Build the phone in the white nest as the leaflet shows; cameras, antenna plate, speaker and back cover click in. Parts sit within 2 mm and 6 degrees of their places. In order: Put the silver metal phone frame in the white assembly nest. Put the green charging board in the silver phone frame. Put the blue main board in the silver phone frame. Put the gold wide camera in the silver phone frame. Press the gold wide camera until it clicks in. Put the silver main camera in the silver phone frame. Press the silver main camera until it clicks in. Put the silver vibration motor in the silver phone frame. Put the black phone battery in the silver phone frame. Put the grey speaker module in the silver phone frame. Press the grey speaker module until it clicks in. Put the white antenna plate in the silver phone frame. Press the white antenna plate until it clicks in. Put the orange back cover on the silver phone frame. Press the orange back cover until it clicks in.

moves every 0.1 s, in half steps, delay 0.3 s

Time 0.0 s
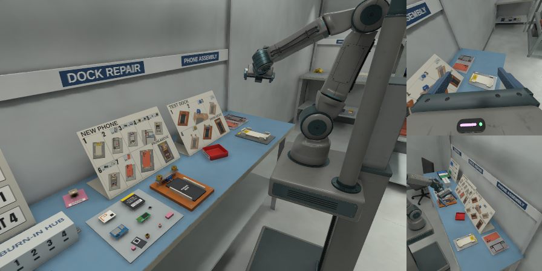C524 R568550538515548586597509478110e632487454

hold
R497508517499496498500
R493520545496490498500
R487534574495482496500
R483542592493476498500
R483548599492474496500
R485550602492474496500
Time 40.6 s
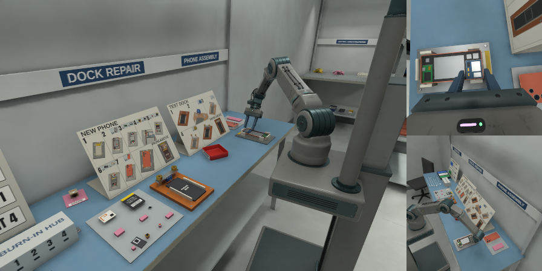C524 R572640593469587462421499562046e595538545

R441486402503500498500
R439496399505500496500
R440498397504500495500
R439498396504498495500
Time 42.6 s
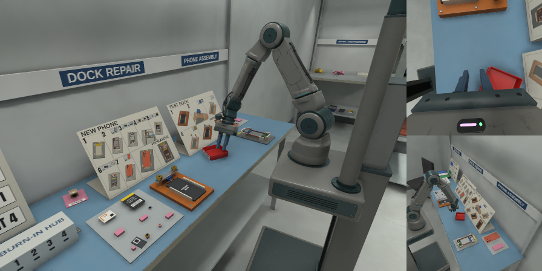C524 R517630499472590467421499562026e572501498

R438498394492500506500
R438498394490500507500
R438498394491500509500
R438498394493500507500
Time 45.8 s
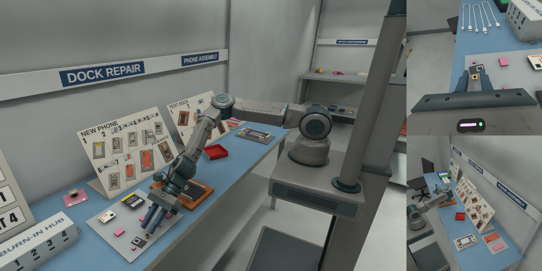C524 R450640385449558436422499562026e520572492

R500512500
R502508499
R500504500
hold
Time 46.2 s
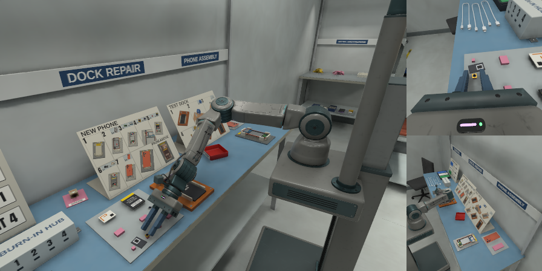C524 R450643385448557437422499563026e520576493

R500500500
R501500502500500500474
hold
hold
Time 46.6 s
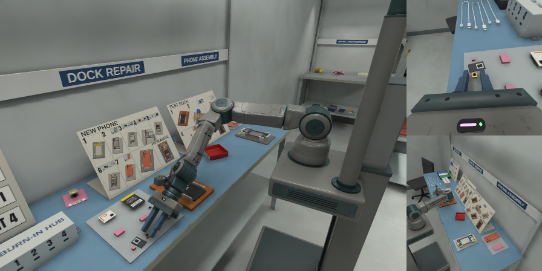C524 R450644385448557437423499563026e520577493

hold
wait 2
R500466500e502476503
R501436504
R512422526
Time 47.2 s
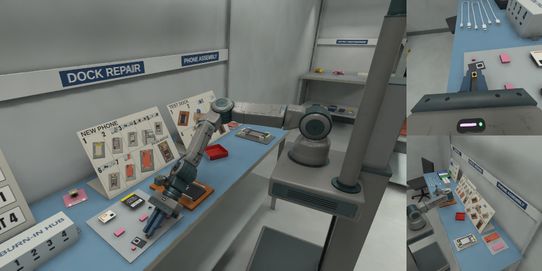C524 R450644385448557437423499563011e520577493

R526434553
R538460583
R548484601499500498500
R553500607e561488597
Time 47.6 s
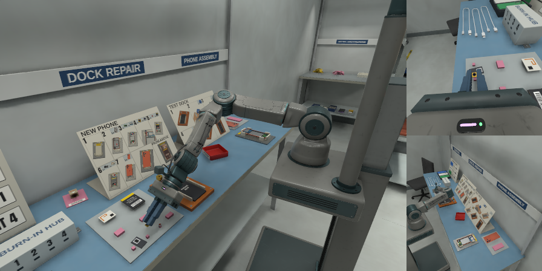C524 R451633388448557437423499563011e522568495

R553500607e566484591
R553500607499500498500e572480586
R553502607e576474578
R554502609499502498500e581476574
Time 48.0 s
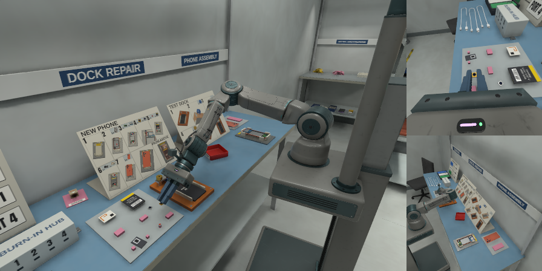C524 R461629408448557437423499564011e532562512

R554500609499504498500
R553500607499506498500
R553502607499506498500
R555502606500506500500
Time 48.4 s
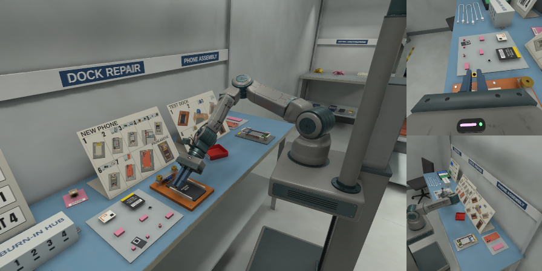C524 R472629429447557437424500565011e547558528

R556500608500508500500
R558500606499512498500
R556500605499516498500
R556500605499516498500
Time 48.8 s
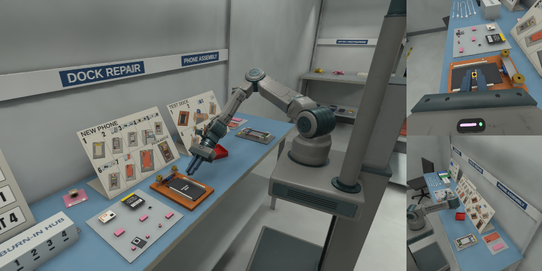C524 R483629451445557440427501568011e566552540

R556502605499516498500
R558500604499518498500
R560500602499520498500
R562500606500524500500
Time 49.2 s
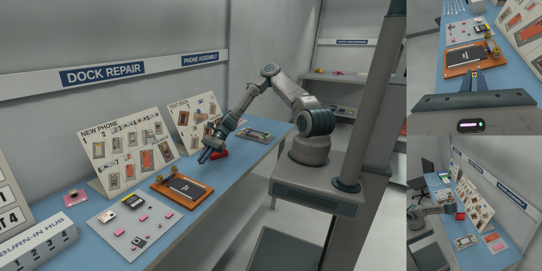C524 R493629470440557445433502574011e587548547

R562502606500526500500
R561500604500530500500
R562500603499530498500
R564500602499530498500
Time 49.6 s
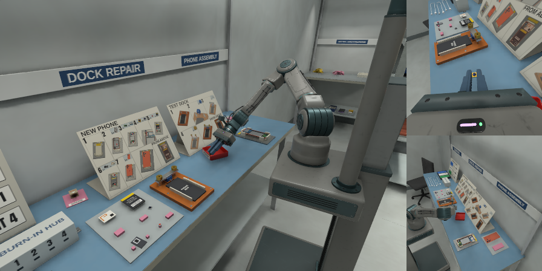C524 R507629494432558455446503584011e609543548

R566500605499532498500
R566500605500536500500
R566500605500540500500
R568500604498542501500
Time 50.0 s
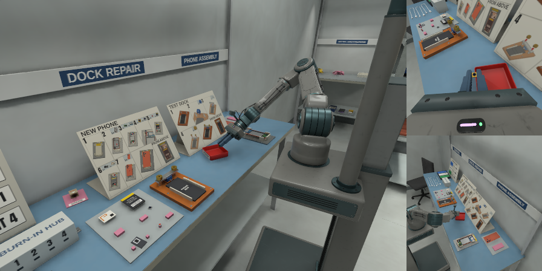C524 R520629515424558470465503594011e630541545

R570502603497542500500
R570500603500542500500
R567500599500540500500
R565500593500542500500
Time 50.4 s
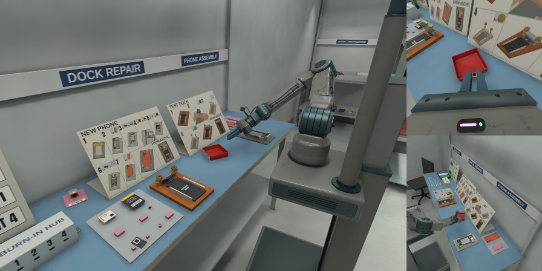C524 R534629536419557491492504600011e650543539

R562500589500542500500
R560500585500542500500
R561500587498542501500
R564502587498542501500
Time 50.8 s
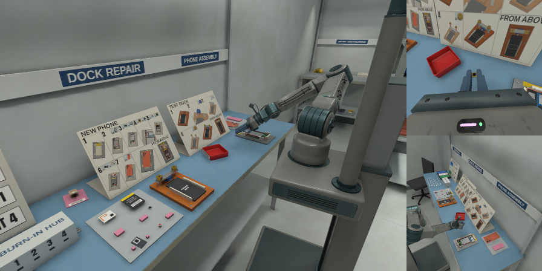C524 R548629556419558514521505598011e666548531

R564504585500540500500
R555514572500536500500
R542528558500530500500
R526540536500518500500
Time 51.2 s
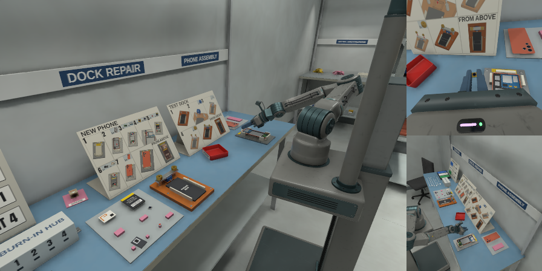C524 R560630573426557536548506588011e677558524

R512542516
R502528503
hold
R500502500
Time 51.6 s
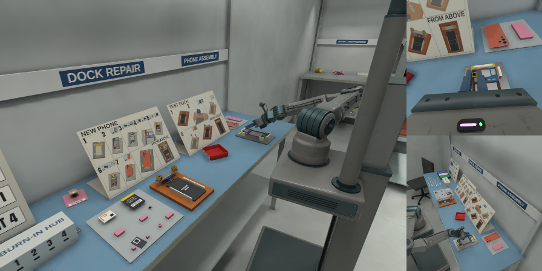C524 R568636583434557548562506578011e683571521

hold
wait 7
R500508500
R500514500
R500516500
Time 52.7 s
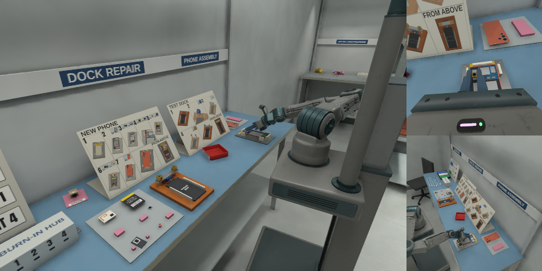C524 R568638583434558548562506578011e683575521

R500512500
hold
R500504500
hold
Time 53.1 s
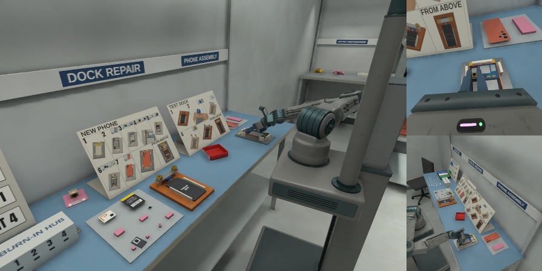C524 R568641583434558548562506578011e683577521

hold
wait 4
R500500500500500500510
R500500500500500500504
hold
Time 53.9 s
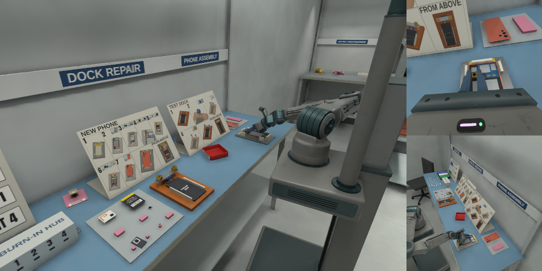C524 R568641583434558548562506578011e683578521

hold
hold
hold
R498494501499500496500
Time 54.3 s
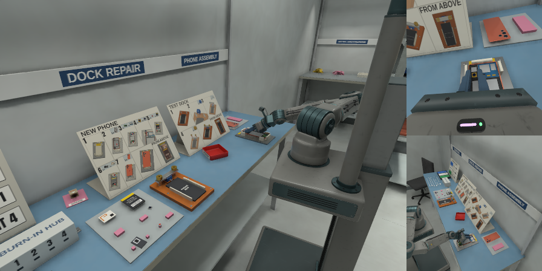C524 R568641583434558548562506578015e683578521

R496488501500500490500
R494488502501500487500e486468515
R494496502502500489485e488478514
R498500504500500490500
R497502502500498493500
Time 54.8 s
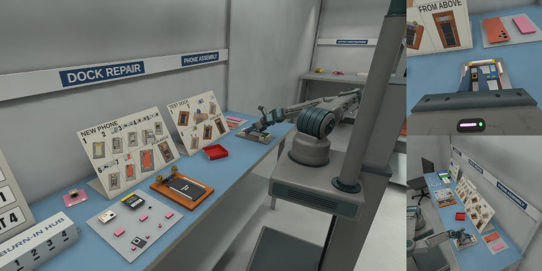C524 R568640583436560548562503578015e682575523

R498504501
R502506499500500497500
R503508498
R500510497
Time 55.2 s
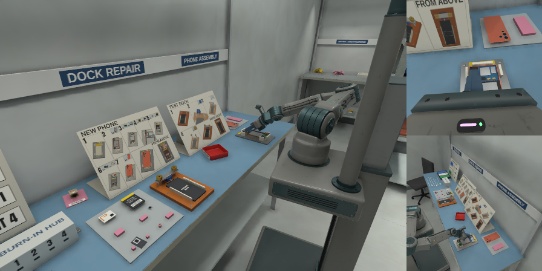C524 R567640584439564547561500579000e678570526

R500508500
hold
hold
hold
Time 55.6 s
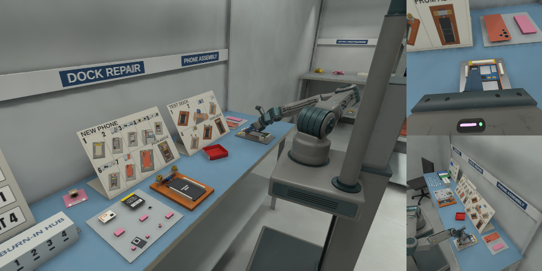C524 R567641584440564548562499579000e678571526

R500512500
R500518500
R503520500
hold
hold
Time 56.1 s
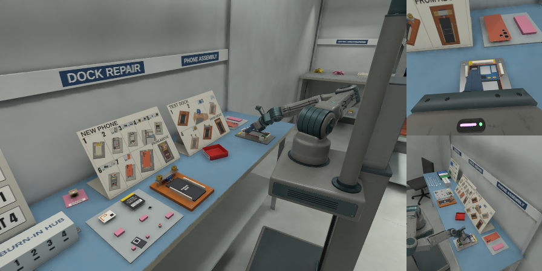C524 R567641584440564548561499579000e678571526

hold
R498510501
R498504501
hold
hold
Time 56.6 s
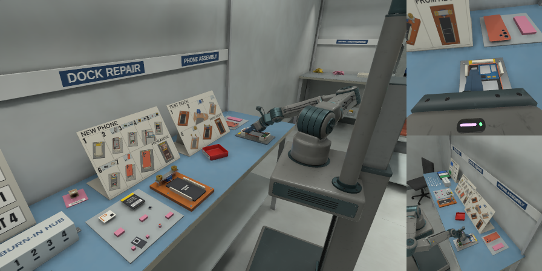C524 R567641583439563548561499579000e679572525

hold
R501472502e496472498
R500440500
R493414493499496498500
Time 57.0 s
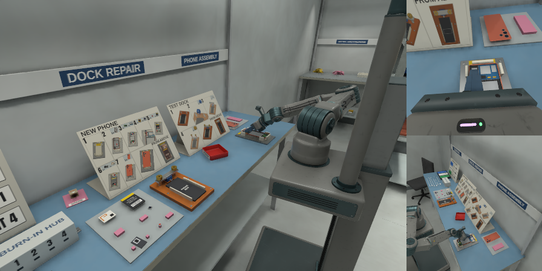C524 R567641584440564548562499579000e679571526

R480418480498490497500
R460446462498478494500
R443478442496468491500
R433498432495462489500e414406521
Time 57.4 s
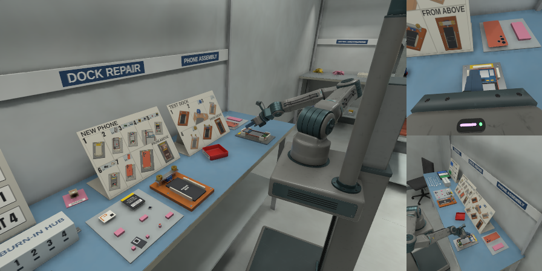C524 R567632583440564547561499579000e677560524

R431502429495462489500e395400519
R433502428495462489500e369388511
R433502428495462486500e334372497
R433500428496462488500e321382482
